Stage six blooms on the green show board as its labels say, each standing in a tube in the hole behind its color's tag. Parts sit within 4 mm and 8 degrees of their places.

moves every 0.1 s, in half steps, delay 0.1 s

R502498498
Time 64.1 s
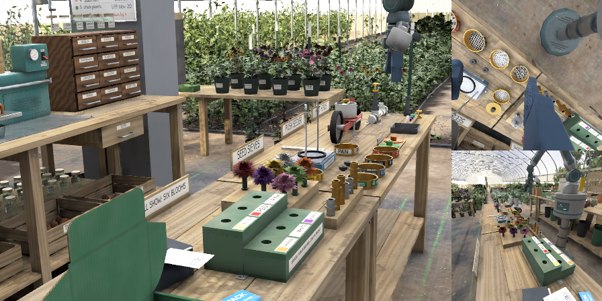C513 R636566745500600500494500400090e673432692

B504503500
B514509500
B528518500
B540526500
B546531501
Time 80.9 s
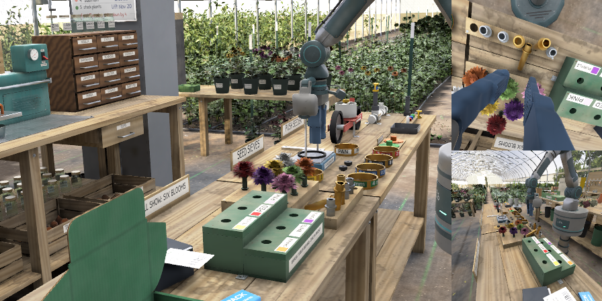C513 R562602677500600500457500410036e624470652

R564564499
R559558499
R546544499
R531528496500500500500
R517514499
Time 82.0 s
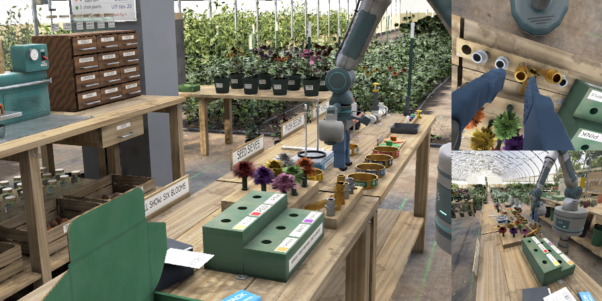C513 R578619677500600500457500410036e622473657

R502534495
R503542496
R502540499
R504530500
R504516500
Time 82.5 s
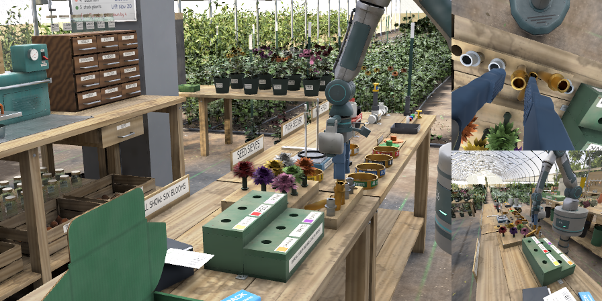C513 R578629677500600500457500410036e614479660

R504506500
hold
hold
R501496497500500500480
hold
hold
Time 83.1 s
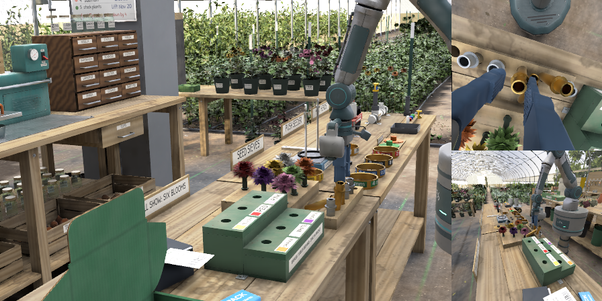C513 R578630677500600500457500410033e614479661

R502498499
hold
hold
R502488499500500500492
R502470499
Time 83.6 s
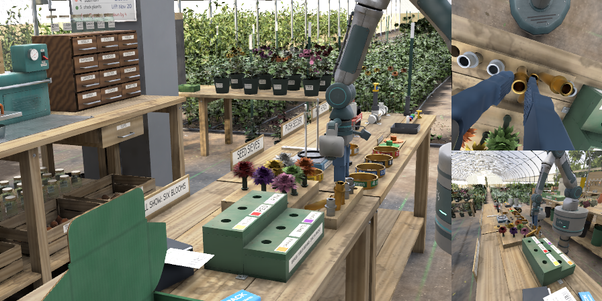C513 R578630677500600500457500410023e614480661

R502446499
R501426497
R501408497
R499396498
R491394491
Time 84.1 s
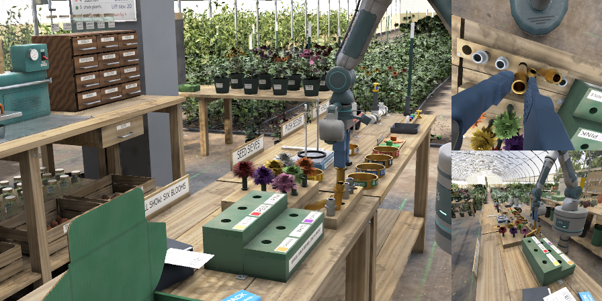C513 R578614677500600500457500410023e628469654

R475398479
R453420460
R433450443
R420478433
R416492429
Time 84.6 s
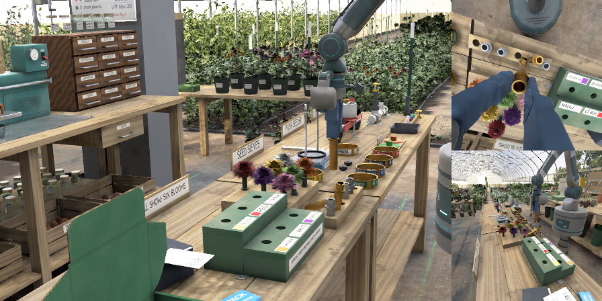C513 R568594668500600501457501410023e631466646

R416498429
R416500429
R415500427
R415498427
R416498429
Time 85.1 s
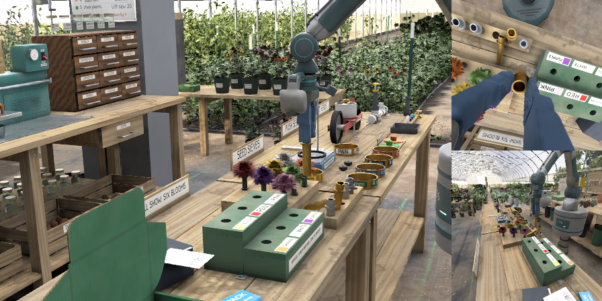C513 R546594651501600500457501410023e618472640

R414498430
R414500430
R414500430
R416498429
R417498431
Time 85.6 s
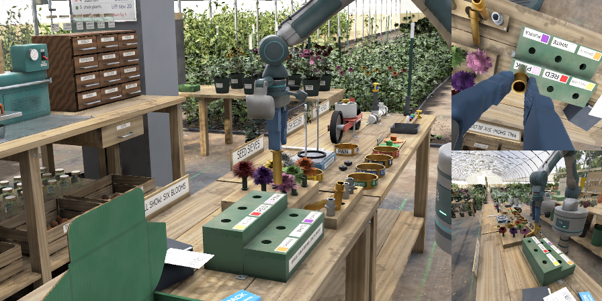C513 R526594635501600500457501410023e607481634

R418500433
R420504434
R435512446
R460522466
R483522488
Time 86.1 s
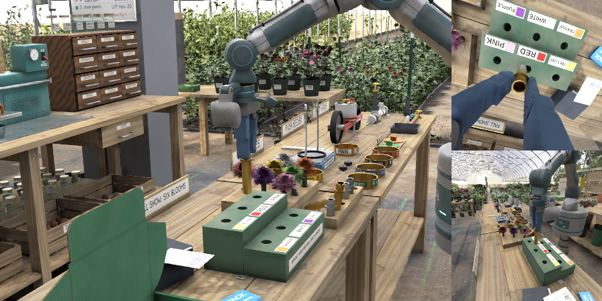C513 R505596618501600500457501410023e593496626

R497510499
R503500501
hold
hold
hold
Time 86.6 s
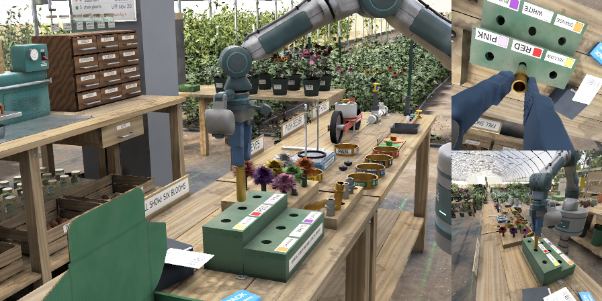C513 R503599616500600500457500410023e591499625

hold
R503496505
hold
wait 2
R504512500
R506526499
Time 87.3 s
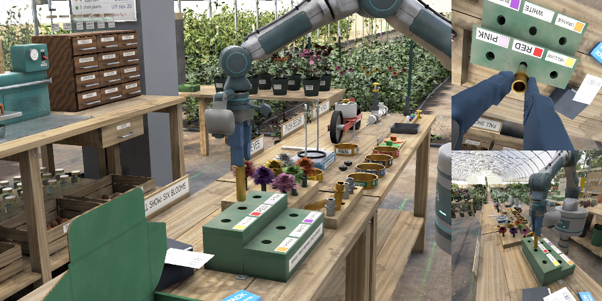C513 R503599616500600500457500410023e591499625

R504536500
R503536501
R503550501
R504566500
R504580500
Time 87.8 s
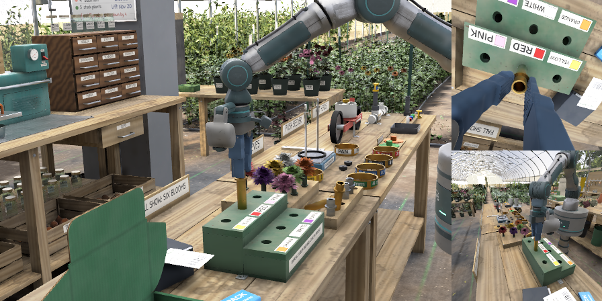C513 R503610616500600500457500410023e587504625

R504580503
R504564503
R504540503500500500513
R502516499
hold
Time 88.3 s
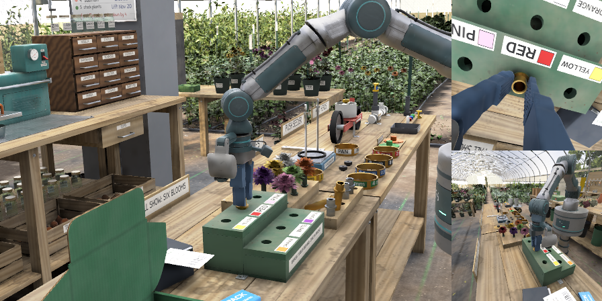C513 R503626616500600500457500410023e583511624

hold
R502500499
hold
hold
hold
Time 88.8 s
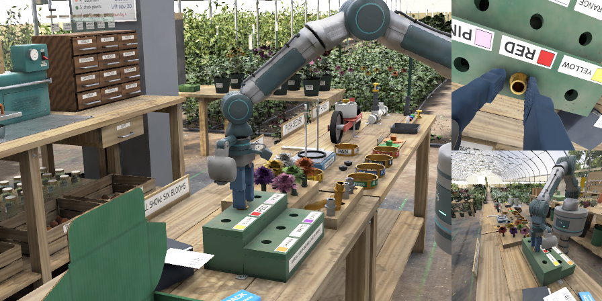C513 R503627616500600500457500410036e583511624

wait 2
R503478501
R504458503
R516436510
R533432522
R556452540
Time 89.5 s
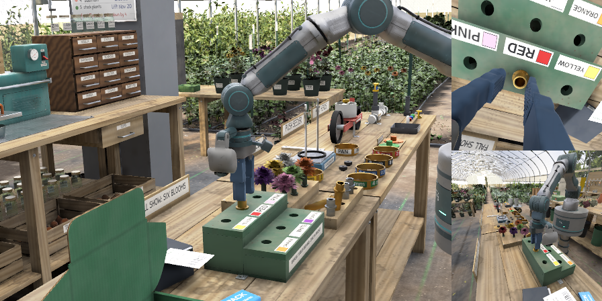C513 R504620616500600500457500410036e585507625

R579482556
R591502563500500500500
R591504563
R591504563
R591504563
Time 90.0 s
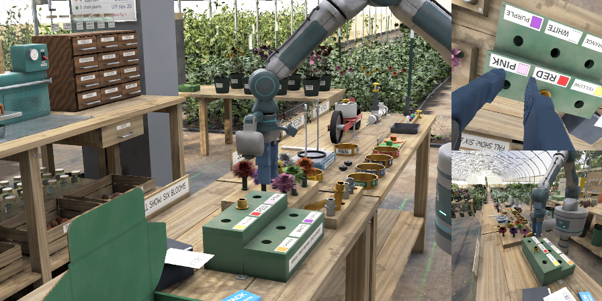C513 R522615629499600500458499409036e596491631

R591504563
R590504562
R590504562
R590504562
R591504564
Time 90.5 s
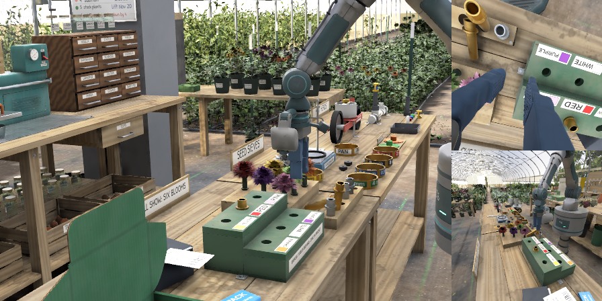C513 R545617645499600500458499409036e607481640

R589504563
R588504561
R581504555
R564502543
R544502528
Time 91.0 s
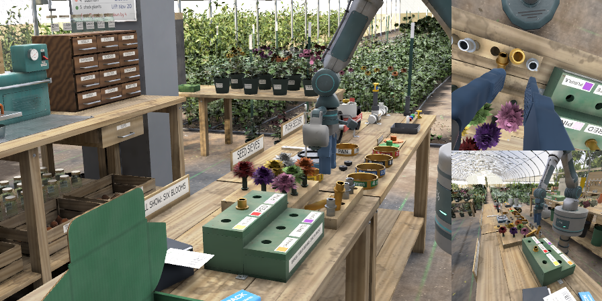C513 R566619661499600500458499409036e616474648

R522500514
hold
hold
hold
hold
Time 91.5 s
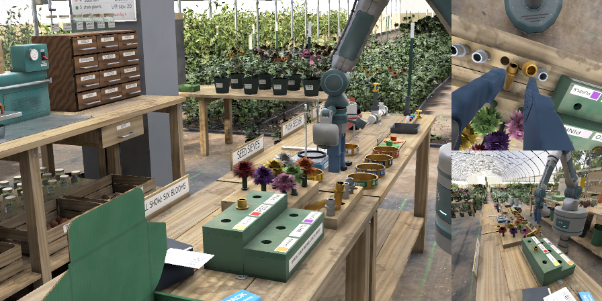C513 R572619665500600500458500409036e619473650

hold
hold
R503498497
hold
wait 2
R504498494505500502500
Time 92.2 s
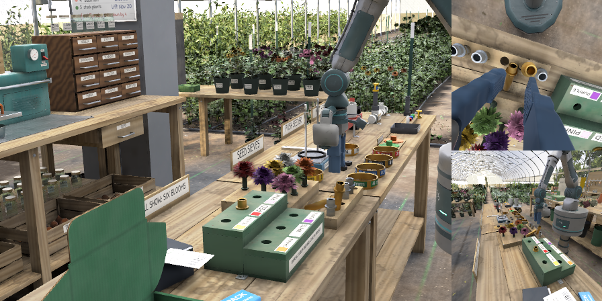C513 R572619664500600500458500409036e619473650

R505500487511500504500
R510502478521500508500
R512506473527500510500
R511512473527500510500
R508522479522500510500
